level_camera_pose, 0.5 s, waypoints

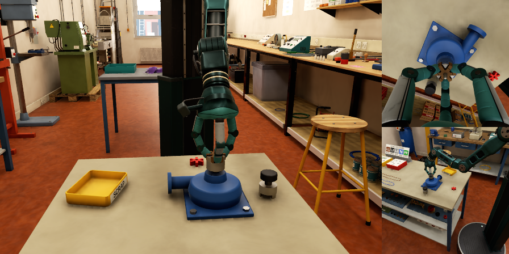R 58 280 721, 0 100 0, -8 0 100, 26, tips 0 -21 152, 18 10 152, -19 11 153. Base. Camera 403, 0 29 96, 100 0 0
R515570430500600500492500600026t500500500i500500500m500500500 B500500500

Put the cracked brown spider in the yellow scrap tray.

R513559430499600497491503600009t500508496i487493494m513493493
